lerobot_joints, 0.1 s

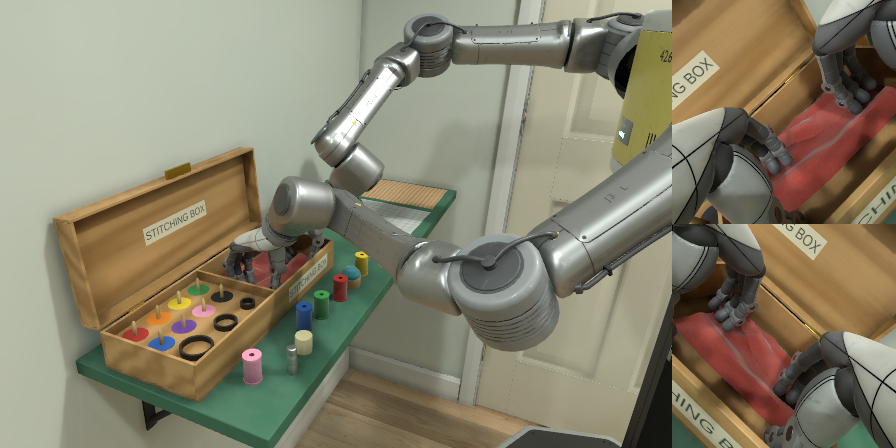R joints 89 26 -107 75 -128 51 -84, 708 -22 27, 5 0 -100, 100 -7 5, 33, tips 15 26 134, 25 75 135, 6 76 135, -12 76 131. L joints 47 31 -52 84 36 -55 30, 751 103 27, 4 -2 -100, -89 46 -5, 49, tips 13 -18 134, 25 -83 135, 7 -83 135, -12 -84 132. Torso joints 741. Base. Camera 490 875 498, 14 -91 -39, -99 -17 3
{"right_j1.pos": 88.9, "right_j2.pos": 25.6, "right_j3.pos": -107.1, "right_j4.pos": 74.6, "right_j5.pos": -127.6, "right_j6.pos": 50.9, "right_j7.pos": -83.7, "right_grip.pos": 32, "right_thumb_x.pos": 14.6, "right_thumb_y.pos": 26.4, "right_thumb_z.pos": 134.3, "right_index_x.pos": 25.0, "right_index_y.pos": 75.4, "right_index_z.pos": 135.3, "right_middle_x.pos": 6.4, "right_middle_y.pos": 75.5, "right_middle_z.pos": 135.2, "right_ring_x.pos": -11.6, "right_ring_y.pos": 76.1, "right_ring_z.pos": 131.5, "left_j1.pos": 46.5, "left_j2.pos": 30.8, "left_j3.pos": -52.0, "left_j4.pos": 84.1, "left_j5.pos": 36.5, "left_j6.pos": -55.1, "left_j7.pos": 29.6, "left_grip.pos": 47, "left_thumb_x.pos": 13.3, "left_thumb_y.pos": -18.3, "left_thumb_z.pos": 134.2, "left_index_x.pos": 25.1, "left_index_y.pos": -83.1, "left_index_z.pos": 135.1, "left_middle_x.pos": 7.0, "left_middle_y.pos": -83.4, "left_middle_z.pos": 135.1, "left_ring_x.pos": -11.6, "left_ring_y.pos": -84.0, "left_ring_z.pos": 131.6, "t1.pos": 740.9, "forward.pos": 0.0, "left.pos": 0.0, "turn_left.pos": 0.0}

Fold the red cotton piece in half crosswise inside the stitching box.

{"right_j1.pos": 88.6, "right_j2.pos": 25.3, "right_j3.pos": -107.2, "right_j4.pos": 74.2, "right_j5.pos": -127.9, "right_j6.pos": 50.8, "right_j7.pos": -83.5, "right_grip.pos": 32, "right_thumb_x.pos": 14.0, "right_thumb_y.pos": 26.3, "right_thumb_z.pos": 134.3, "right_index_x.pos": 25.0, "right_index_y.pos": 75.5, "right_index_z.pos": 135.3, "right_middle_x.pos": 6.4, "right_middle_y.pos": 75.6, "right_middle_z.pos": 135.2, "right_ring_x.pos": -11.6, "right_ring_y.pos": 76.2, "right_ring_z.pos": 131.4, "left_j1.pos": 45.9, "left_j2.pos": 30.7, "left_j3.pos": -52.0, "left_j4.pos": 84.2, "left_j5.pos": 35.3, "left_j6.pos": -54.5, "left_j7.pos": 29.8, "left_grip.pos": 47, "left_thumb_x.pos": 13.4, "left_thumb_y.pos": -18.1, "left_thumb_z.pos": 134.2, "left_index_x.pos": 25.0, "left_index_y.pos": -82.8, "left_index_z.pos": 135.0, "left_middle_x.pos": 6.9, "left_middle_y.pos": -83.5, "left_middle_z.pos": 135.0, "left_ring_x.pos": -11.5, "left_ring_y.pos": -84.2, "left_ring_z.pos": 131.6, "t1.pos": 740.9, "forward.pos": 0.0, "left.pos": 0.0, "turn_left.pos": 0.0}
